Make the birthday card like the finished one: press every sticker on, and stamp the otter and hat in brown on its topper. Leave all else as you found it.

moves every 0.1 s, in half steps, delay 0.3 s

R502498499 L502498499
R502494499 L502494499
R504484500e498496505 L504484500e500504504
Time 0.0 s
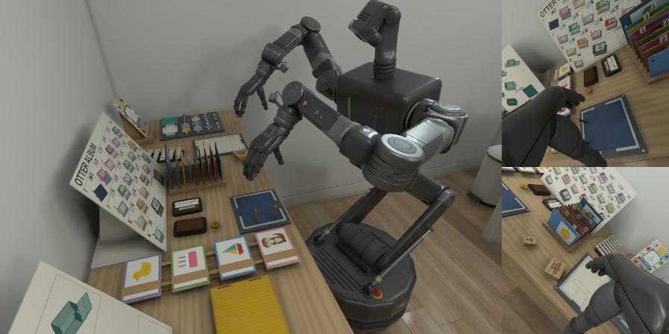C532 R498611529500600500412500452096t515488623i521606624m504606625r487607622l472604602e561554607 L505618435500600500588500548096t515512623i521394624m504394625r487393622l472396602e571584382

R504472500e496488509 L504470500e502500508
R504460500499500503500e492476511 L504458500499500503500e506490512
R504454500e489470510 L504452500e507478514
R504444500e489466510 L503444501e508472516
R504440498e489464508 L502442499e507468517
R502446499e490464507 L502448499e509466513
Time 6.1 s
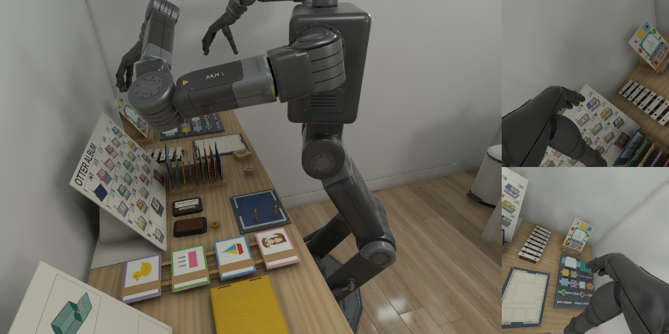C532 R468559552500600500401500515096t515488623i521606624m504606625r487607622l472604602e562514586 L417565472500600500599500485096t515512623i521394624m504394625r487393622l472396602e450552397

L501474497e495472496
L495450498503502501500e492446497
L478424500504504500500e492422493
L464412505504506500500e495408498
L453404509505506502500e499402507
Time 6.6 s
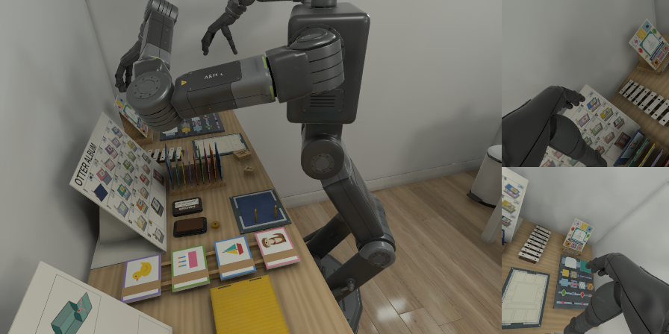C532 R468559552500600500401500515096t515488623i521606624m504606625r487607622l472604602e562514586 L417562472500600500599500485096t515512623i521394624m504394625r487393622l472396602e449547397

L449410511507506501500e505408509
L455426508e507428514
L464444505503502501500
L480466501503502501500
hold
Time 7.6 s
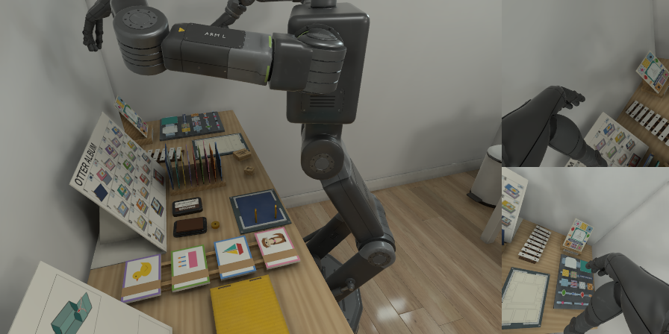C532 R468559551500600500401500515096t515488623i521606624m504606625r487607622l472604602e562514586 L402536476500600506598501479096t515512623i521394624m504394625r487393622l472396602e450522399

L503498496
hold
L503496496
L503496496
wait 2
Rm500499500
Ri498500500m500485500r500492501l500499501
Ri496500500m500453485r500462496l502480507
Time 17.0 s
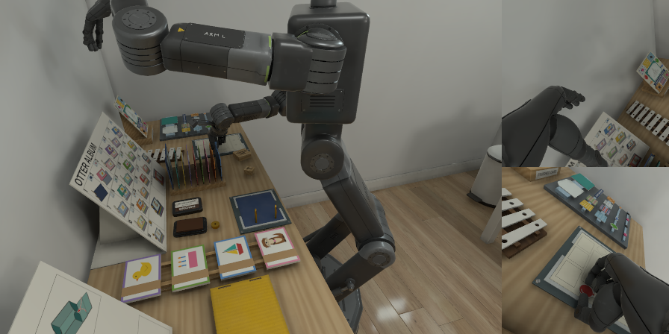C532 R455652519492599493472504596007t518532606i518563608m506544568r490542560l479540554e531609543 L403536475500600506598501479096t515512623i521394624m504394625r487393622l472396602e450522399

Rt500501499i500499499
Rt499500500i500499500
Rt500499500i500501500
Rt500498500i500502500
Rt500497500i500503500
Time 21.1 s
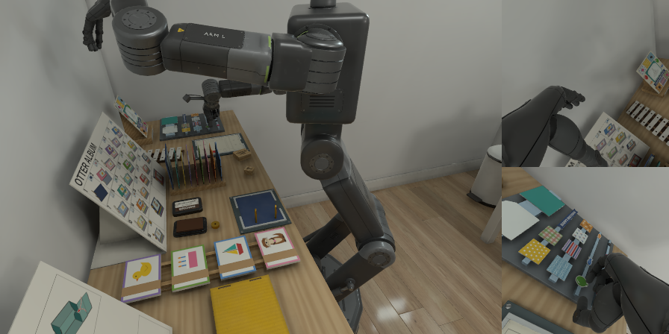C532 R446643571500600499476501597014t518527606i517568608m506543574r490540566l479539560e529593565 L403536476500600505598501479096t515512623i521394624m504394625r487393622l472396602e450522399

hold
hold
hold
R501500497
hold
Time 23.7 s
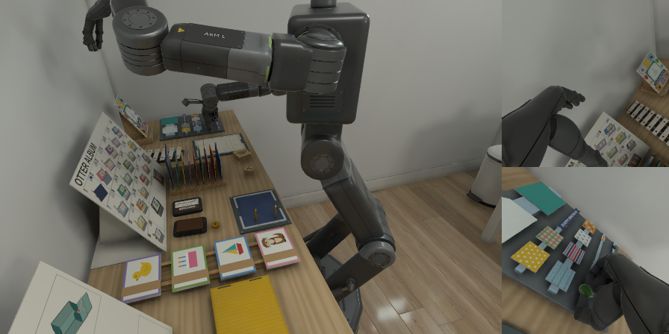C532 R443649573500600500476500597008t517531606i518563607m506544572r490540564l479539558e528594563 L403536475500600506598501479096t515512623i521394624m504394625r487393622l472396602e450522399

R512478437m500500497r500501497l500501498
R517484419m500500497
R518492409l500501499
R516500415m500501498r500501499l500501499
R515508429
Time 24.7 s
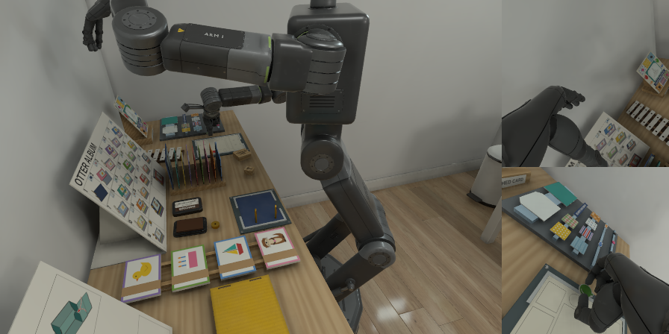C532 R449646547500600500476500597008t518531606i518563607m506545565r490541559l478541553e527601555 L403536475500600506598501479096t515512623i521394624m504394625r487393622l472396602e450522399

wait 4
R502496499
hold
hold
hold
R501510497505496502500
R503520496508494503500
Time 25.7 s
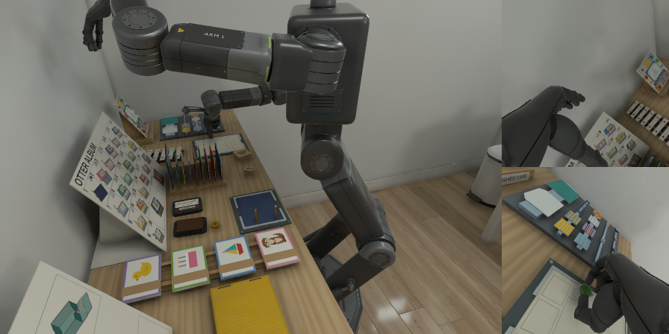C532 R449647547500600500476500597008t518531606i518563607m506545565r490541559l478541553e527601555 L403536475500600505598501479096t515512623i521394624m504394625r487393622l472396602e450522399

R503522496508496503500e503500501
R503516496
R502510499
hold
hold
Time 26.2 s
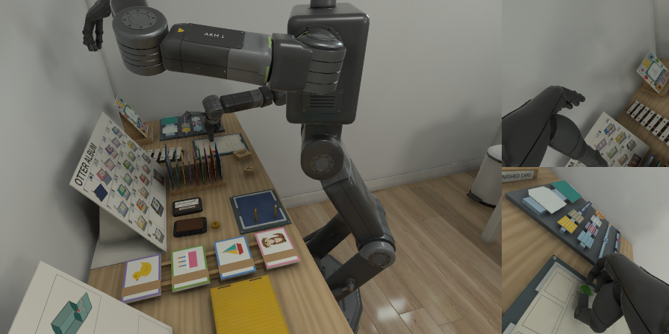C532 R449651547498600504473495596008t518531606i518563607m506545565r490541559l478541553e528601555 L403536475500600505598501479096t515512623i521394624m504394625r487393622l472396602e450522399

hold
Rt499502499i500498499
Rt500501500i500499500
Rt500499500i500501500
Rt501498500i500502500
Rt500497500i500503500
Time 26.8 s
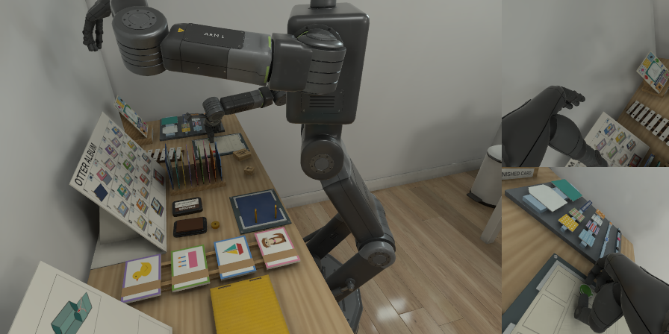C532 R449652547498600504473495596008t517531606i518563607m506545565r490541559l478541553e528601555 L403536475500600505598501479096t515512623i521394624m504394625r487393622l472396602e450522399

Rt500496500i500503500m500499504r500500502l500500502
Rm500499506r500499505
Rm500500506l501498503
R502494499m500500505r500499505l500498504
R502484499r500500502l500498503
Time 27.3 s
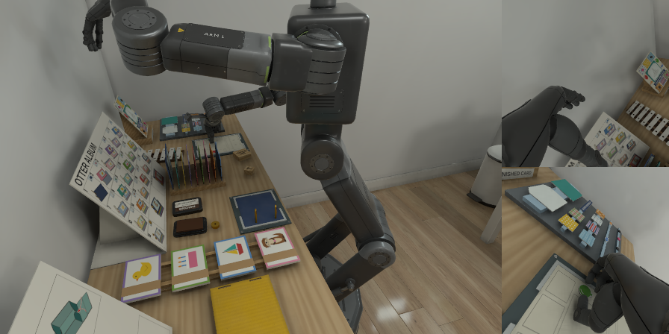C532 R449652547498600504473495596013t518527606i518566607m506544567r490541560l478541554e528601555 L403536475500600505598501479096t515512623i521394624m504394625r487393622l472396602e450522399

R503480494495500498500r500500502l500500502
R507486483485500497500m500500501l501500502
R510494477478500493500
R512496476476500492500l500500501
R509500479479500495500
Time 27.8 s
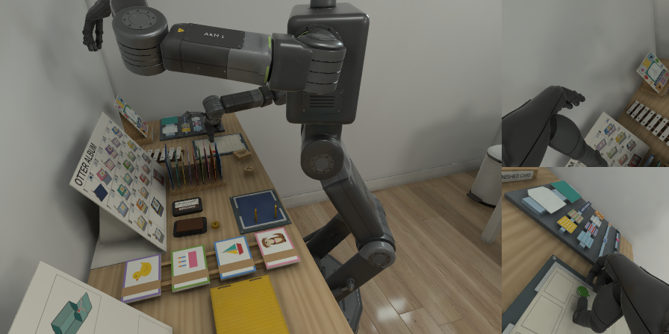C532 R449649546499600502473498596014t518526606i518567607m506544574r490540565l479539558e528601555 L403536475500600505598501479096t515512623i521394624m504394625r487393622l472396602e450522399

R505508488
R502514495
R501514497
R502508499
R503506496i499501502
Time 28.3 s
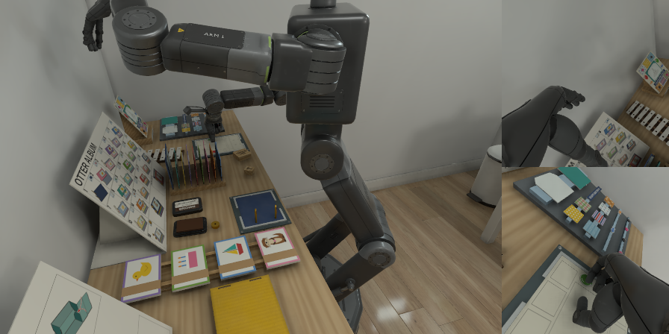C532 R451651541503599487474514595014t518526606i518567607m506544574r490540566l479539560e529602555 L403536475500600505598501479096t515512623i521394624m504394625r487393622l472396602e450522399

R503506496499498498500
Ri499502503
Ri499503503
R504504498
R502490504i499504503
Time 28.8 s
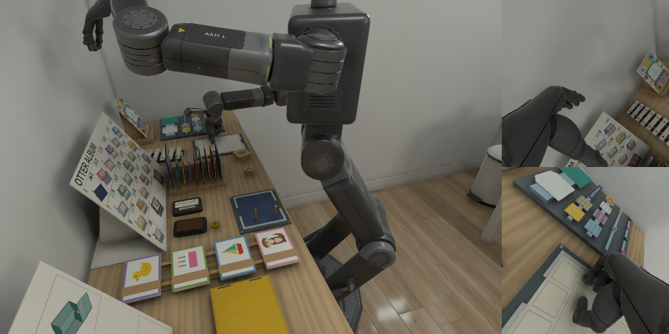C532 R451651542503599487473513595013t518526606i518566606m506544574r490540566l479539560e529602555 L403536475500600506598501479096t515512623i521394624m504394625r487393622l472396602e450522400

R500476513i499504503
R494462539503502501500i499503502
R489458565505502502500i500499499
R485466589508502503500e498466539
R484480599510502502500e500466538
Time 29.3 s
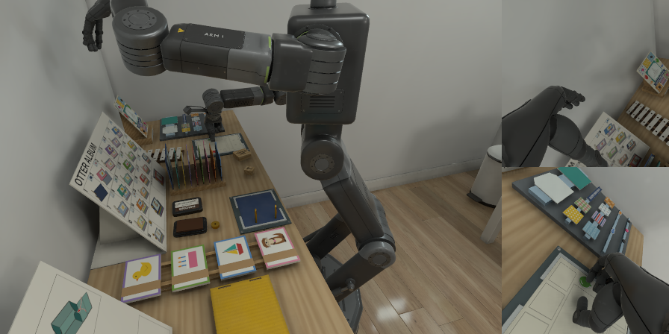C532 R450648545503599487473513595015t518526606i517570609m506544574r490540566l479539560e529600557 L402536475500600505598501479096t515512623i521394624m504394625r487393622l472396602e450522399

R480488605511502503500i500499499e499468532
R479492603511502503500e498474526
R480494601511502503500i500499500e496476522
R485496592508502503500
R488496572505502502500
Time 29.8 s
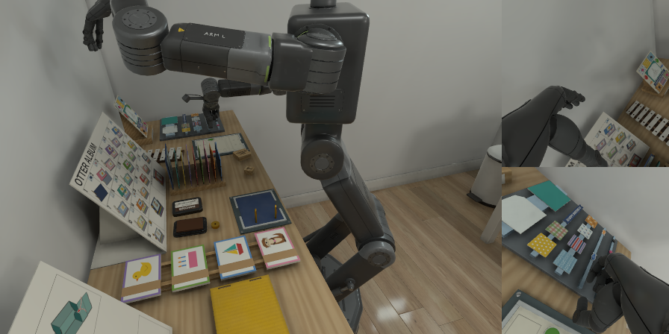C532 R445643570501600495475505597015t518526606i517568608m506544574r490540566l479539560e529593565 L403536476500600505598501479096t515512623i521394624m504394625r487393622l472396602e450522399

R492496554505502502500
R495496530
hold
hold
hold
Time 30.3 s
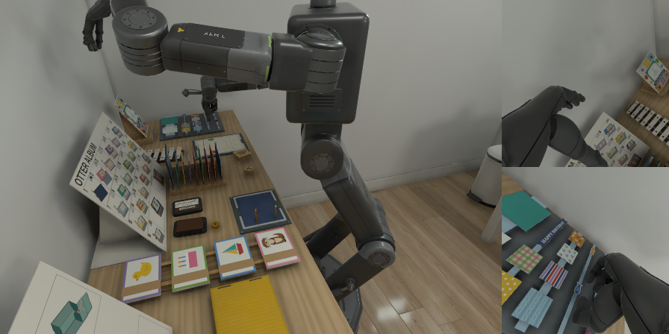C532 R442643588500600500476500597014t518526606i517567608m506544574r490540566l479539560e528589568 L403536475500600505598501479096t515512623i521394624m504394625r487393622l472396602e450522399

hold
hold
R503498496
hold
hold
R501498497
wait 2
R496512497
R491524496
R493526495
R497516499
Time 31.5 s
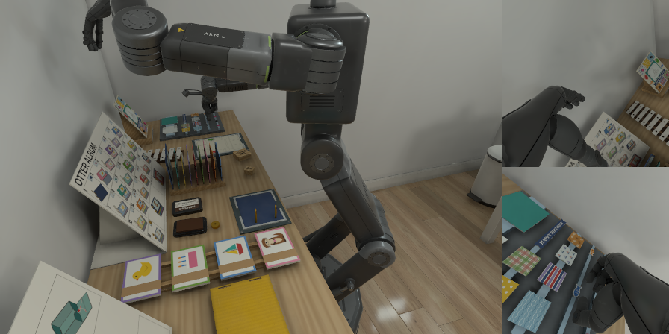C532 R442643587500600500476500597014t518526606i517567608m506544574r490540566l479539560e528590568 L403536475500600505598501479096t515512623i521394624m504394625r487393622l472396602e450522399

R501510497
R504504498
hold
hold
Rt500502500i500498500
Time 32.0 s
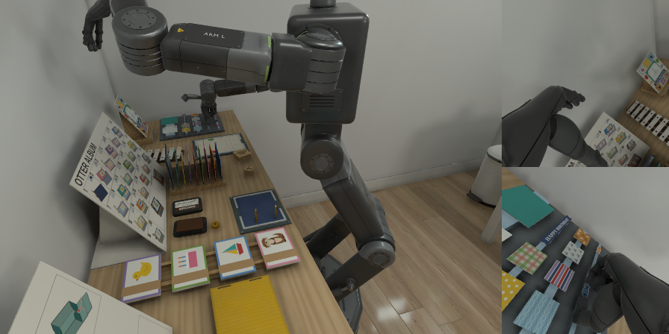C532 R441649587500600500476500597014t518526606i517567607m506544574r490540566l479539560e526591566 L403536475500600505598501479096t515512623i521394624m504394625r487393622l472396602e450522399

Rt500508500i501495500
Rt500510500
Rt500503500i500496500
Rt500498499i500499499
Rt500499498i500496498m500500498r500500498l500500498
Rt500500499m500500497r500500497l501500497
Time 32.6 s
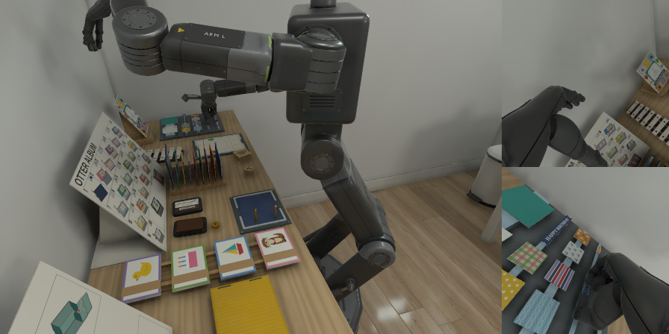C532 R441648587500600500476500597008t517531607i518565608m506544574r490540566l479539560e526591566 L403536475500600506598501479096t515512623i521394624m504394625r487393622l472396602e450522399

R503490494t500502500m500500497
R507478487i500497500m500500497r500500497l501501497
R517472471t500503499m500500497r500500497
R527476448m500500497l500500498
R537484424t500504499i501496499m500500497r500501497l500500498e525508500
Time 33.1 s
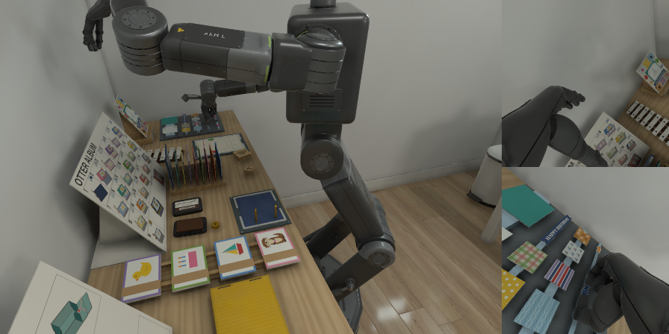C532 R441647586500600500476500597009t518530606i518563607m506544571r490540563l479539556e527591566 L403536475500600505598501479096t515512623i521394624m504394625r487393622l472396602e450522399

R544488412
R548492405m500501498l500501499
R548496403500498500500
R546500406t500504498r499501499l500501499
R541506418
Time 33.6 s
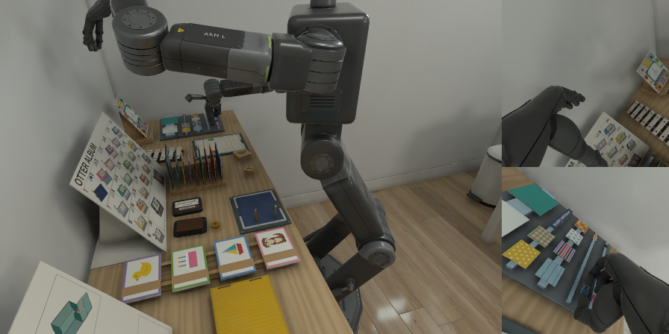C532 R450644568500600500476500597008t518530607i518563608m506544567r491541559l479540553e533594565 L403536475500600505598501479096t515512623i521394624m504394625r487393622l472396602e450522399

R532512436
R523516454e506512486
R514512475
hold
hold
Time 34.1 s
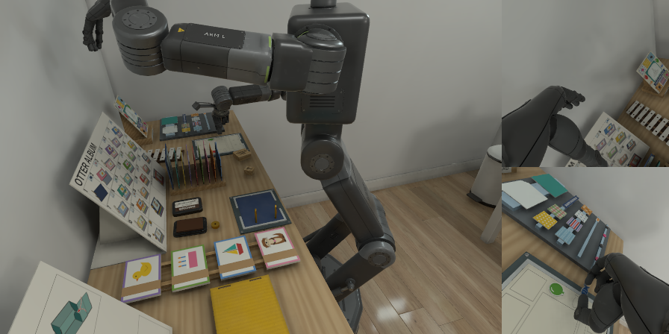C532 R459646550500600500475500597009t518530607i518563608m506545566r490542558l479541553e537599560 L403536475500600506598501479096t515512623i521394624m504394625r487393622l472396602e450522399

hold
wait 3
R500496500
hold
hold
hold
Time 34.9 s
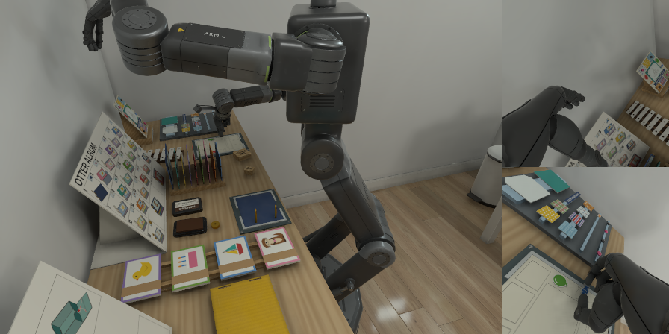C532 R460647549500600500475500597009t518530607i518563608m506545566r490542558l478541553e537599560 L403536475500600505598501479096t515512623i521394624m504394625r487393622l472396602e450522399

R502510499505494502500
R504522498508488503500
R505524497
R504516498503496501500
R502510499
hold
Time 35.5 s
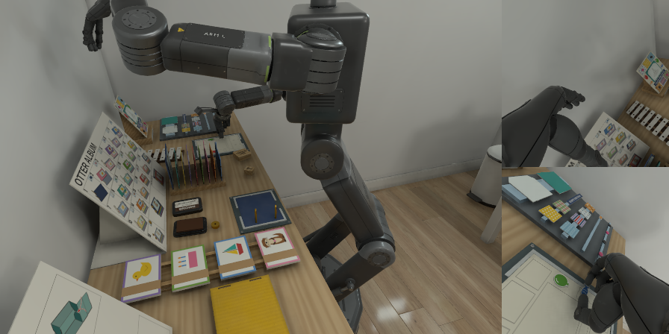C532 R460650550499600503471496595009t518530607i518563608m506545566r490542558l478541553e538599560 L403536475500600505598501479096t515512623i521394624m504394625r487393622l472396602e450522399

R501500497
hold
hold
Rt500502499
Rt500501500i500499500
Rt500499500i500501500
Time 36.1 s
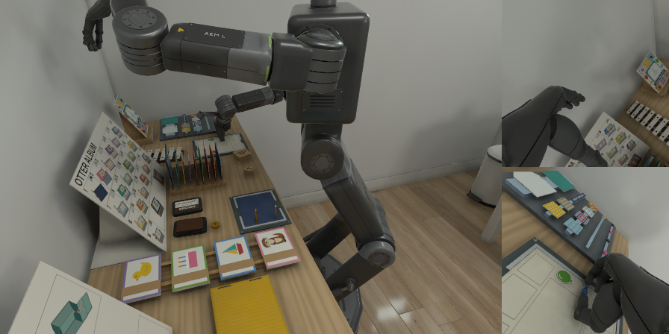C532 R460652550499600504470496595009t518530607i518563608m506545566r490542558l478541553e538600560 L403536475500600505598501479096t515512623i521394624m504394625r487393622l472396602e450522399

Rt500498500i500502500
Rt500497500i500503500
Rt500497500i500503500
Ri500504500
hold
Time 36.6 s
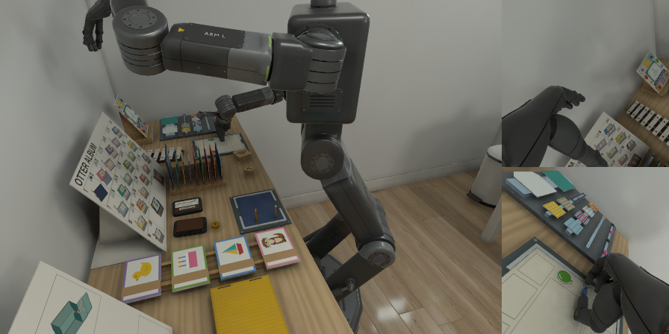C532 R460652550499600504470496595011t518528607i518564608m506545566r490542558l478541553e538600560 L403536475500600505598501479096t515512623i521394624m504394625r487393622l472396602e450522399

R502496499
R502488499i499500500
R503480496m500500502r500499502l500499501
R503482489492500497500m500499505r500500503l500499504
R506490481481500494500m500500505r500500504
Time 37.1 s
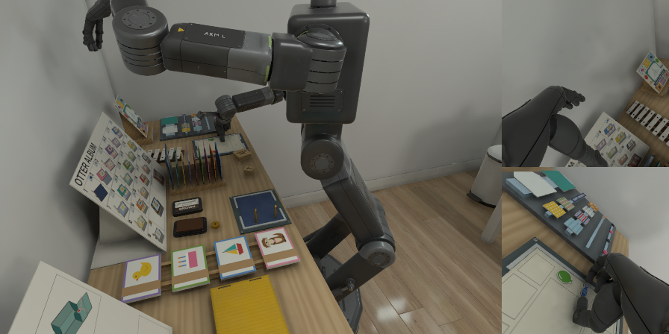C532 R460651550499600504470496595015t518526607i518568608m506545566r490542558l478541553e538599560 L403536475500600505598501479096t515512623i521394624m504394625r487393622l472396602e450522399

R509496475476500492500m500499505r500500504l500500503
R509498475477500494500m500500504r500500502
R506504481485500497500r500500502l500500502
R503510492r500500502
R503514496499500498500
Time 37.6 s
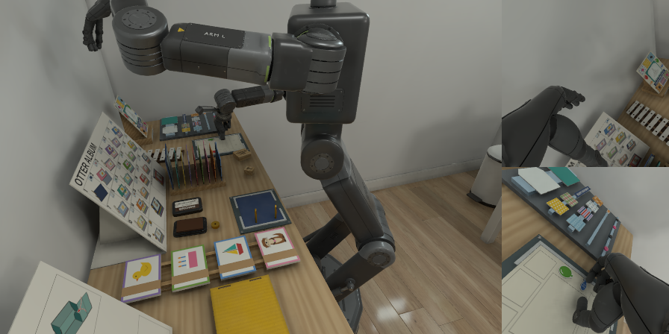C532 R461649545503599490470511595015t518526607i517568608m506544573r490541563l478540557e539599560 L403536475500600505598501479096t515512623i521394624m504394625r487393622l472396602e450522399

R502512499
Rr500499501l501499501
R503506496
hold
Ri499502503
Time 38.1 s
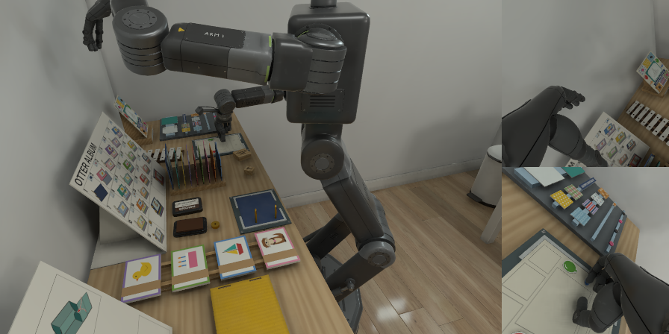C532 R461651544503599487470513595014t518526607i518566606m506544574r490541565l478539559e539600560 L403536475500600506598502479096t515512623i521394624m504394625r487393622l472396602e450522399

hold
R503498496
R503484496i499503503e496492509
R503478496
Ri500501500
Ri500499499
hold
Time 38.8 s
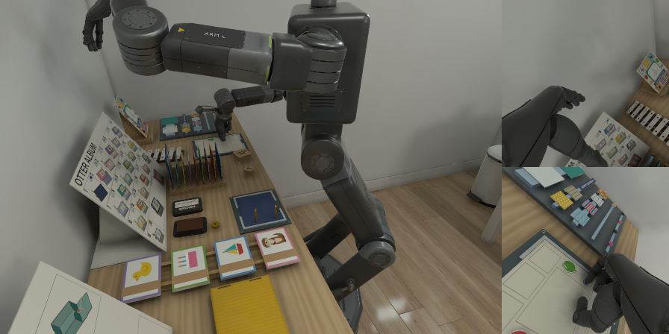C532 R462649544504599487470514594015t518526607i517569609m506544574r490540566l479539559e539599561 L403536475500600505598501479096t515512623i521394624m504394625r487393622l472396602e450522399

R502496499i500499499
R500494500t499498500i500502499
R495480503500498500500t499493500i500506499
R485466506501490502500i499506500
R463468519503472501500
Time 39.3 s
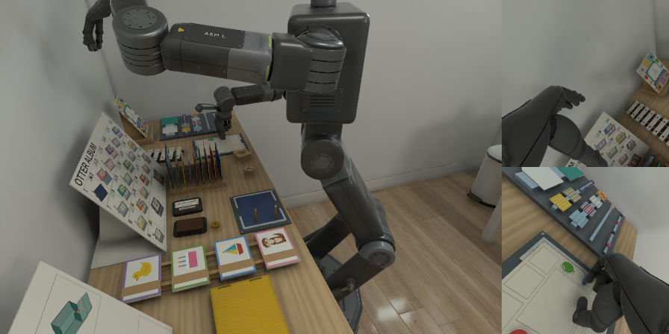C532 R462648544504599487470514594015t518526607i517568608m506544574r490540566l479539559e539599561 L403536475500600506598501479096t515512623i521394624m504394625r487393622l472396602e450522399

R441480531504452503500
R433490535504440503500
R436494533505436504500
R441496531505434506500
R445498529505432506500
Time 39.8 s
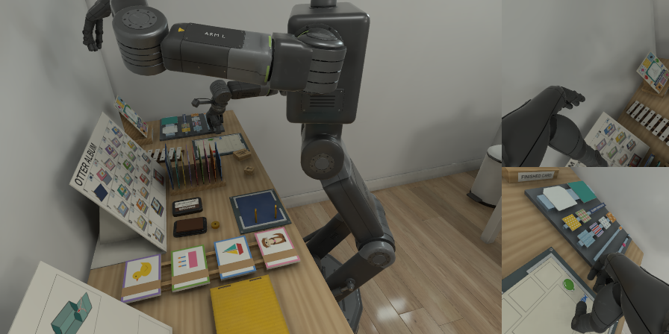C532 R451643550506599490444512582025t517519607i516574608m506544574r490540566l479539559e535593566 L403536475500600505598501479096t515512623i521394624m504394625r487393622l472396602e450522399

R447498528504432507500
R448496530504432507500
R446498530501432506500
R443498530501432506500
R441498533499434507500
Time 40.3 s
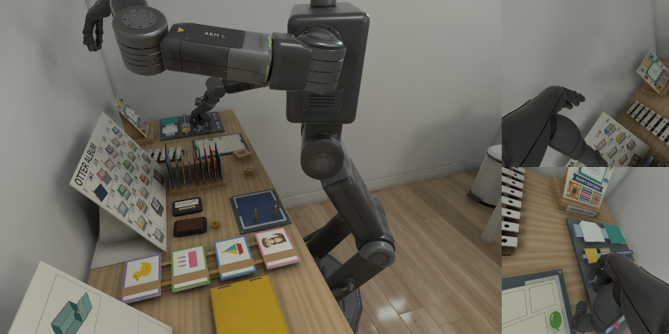C532 R437643558506600498408506539025t517519607i516574608m506544574r490540566l479539559e532585573 L403536475500600506598501479096t515512623i521394624m504394625r487393622l472396602e450522399

R437496535500436509500e443470503
R441496533499448507500e437478492
R449494529501462506500e444490484
R471496513500478504500e465500484
R490496503
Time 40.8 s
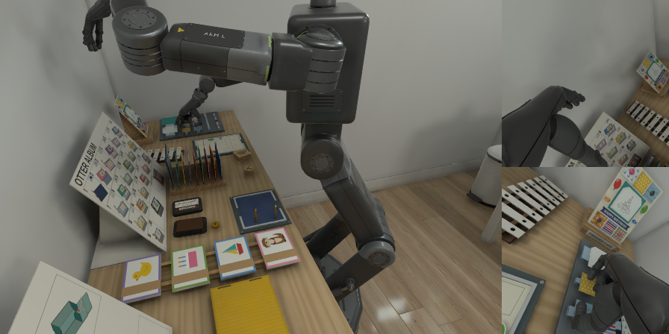C532 R421643567502600500401502486025t517519607i516574608m506544574r490540566l479539559e520578574 L403536475500600505598501479096t515512623i521394624m504394625r487393622l472396602e450522399

hold
hold
hold
hold
R505510493
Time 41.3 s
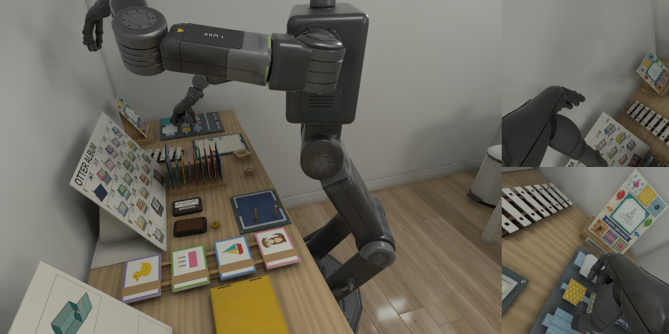C532 R417643569500600500403500476025t517519607i516574608m506544574r490540566l479539559e516578572 L403536475500600506598501479096t515512623i521394624m504394625r487393622l472396602e450522399

R507522487
R505524488
R503518494
R503510496
R501504497
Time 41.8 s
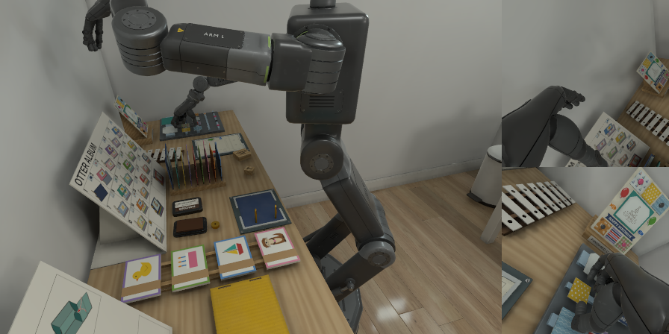C532 R418647568500600500403500476025t517519607i516574608m506544574r490540566l479539559e516579571 L403536475500600505598501479096t515512623i521394624m504394625r487393622l472396602e450522399

hold
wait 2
Rt500505500i501495500
hold
Ri501495500
Rt500498500i500499500
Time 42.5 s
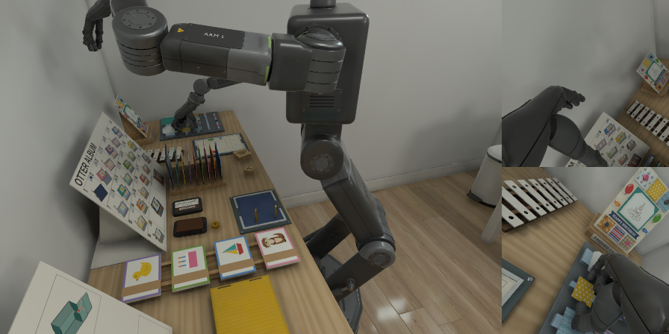C532 R418648567500600500403500476025t517519607i516574608m506544574r490540566l479539559e516580570 L403536475500600505598501479096t515512623i521394624m504394625r487393622l472396602e450522399

Rt500500499i500497499m500500499r500500499l500500499
Rt500501498m500500497r500500497l501500497
R504492495t500503499i501496499
R506480495t500504499m500500497r500500497
R515472481i501495498m500500497r500500497l500500498
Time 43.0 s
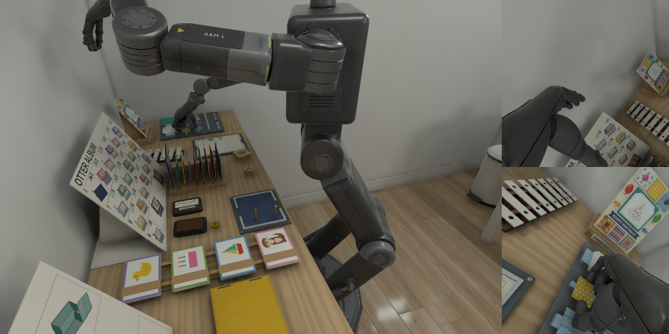C532 R418649567500600500403500476021t517521606i517569608m506544573r490540565l479539558e516580570 L403536475500600505598501479096t515512623i521394624m504394625r487393622l472396602e450522399

R526474459t500503499m500500497l500500498
R541482436m500500497r500501497l500501498
R552488419
R561492410m500500497l500501499
R562496407
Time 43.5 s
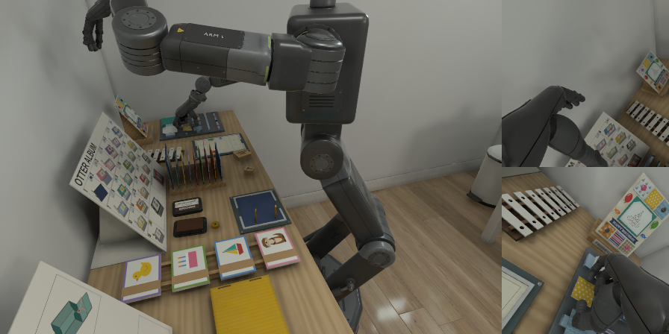C532 R422644560500600500403500476020t517522607i517570608m506544568r490540560l479539555e521579574 L403536475500600505598501479096t515512623i521394624m504394625r487393622l472396602e450522399

R560500408r500501499l500501499
R555502415500498500500
R546508429
R535514446
R523516466
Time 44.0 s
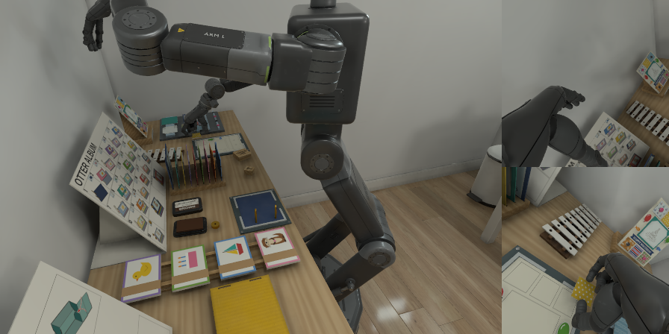C532 R437644538499600500403500476020t517522607i517570608m506544565r490542559l478541553e531581576 L403536475500600506598501479096t515512623i521394624m504394625r487393622l472396602e450522399

R511508483
hold
hold
hold
R502510499501504502500
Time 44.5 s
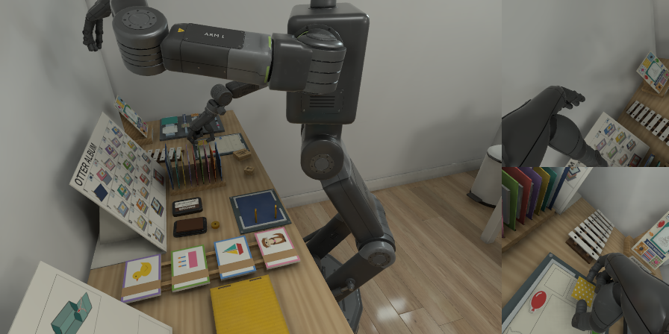C532 R442647531500600500403500475020t517522607i517570608m506544565r490542558l478541553e533584574 L403536475500600505598501479096t515512623i521394624m504394625r487393622l472396602e450522399

R502522499503506505500
R504524498503506505500
R504518498
R502510499
hold
R501500497
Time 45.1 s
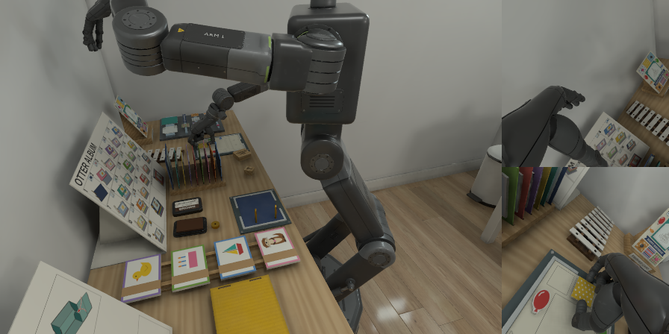C532 R442651531497600502402497479020t517522607i517570608m506544565r490542558l478541553e535587572 L403536475500600505598501479096t515512623i521394624m504394625r487393622l472396602e450522399

hold
hold
hold
Rt500501499i500498499
Rt500499500i500499500
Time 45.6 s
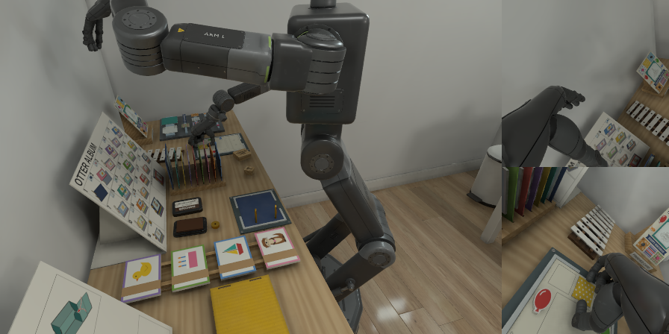C532 R442652531497600502402497479020t517522607i517570608m506544565r490542558l478541553e535587572 L403536475500600505598501479096t515512623i521394624m504394625r487393622l472396602e450522399

Ri500501500
Rt500498500i500502500
Rt500497500i500503500
Ri500503500
Rt499499500i499503500m500500503r500500502l500500502
hold
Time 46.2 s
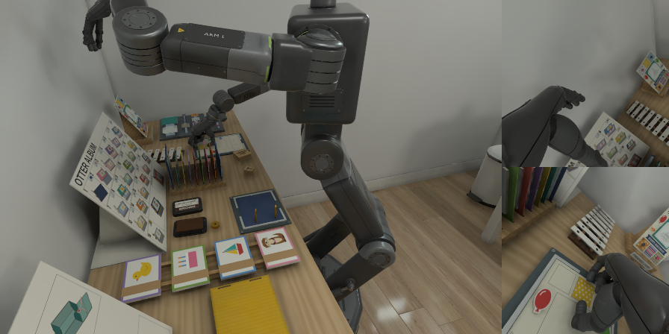C532 R442652531497600502402497479023t517520607i517572608m506544565r490542558l478541553e535587572 L403536475500600505598501479096t515512623i521394624m504394625r487393622l472396602e450522399

hold
Rr500499501l500499501
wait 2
R502488499
R504480498
R514482502500500491500m500499503r500500502l501500501
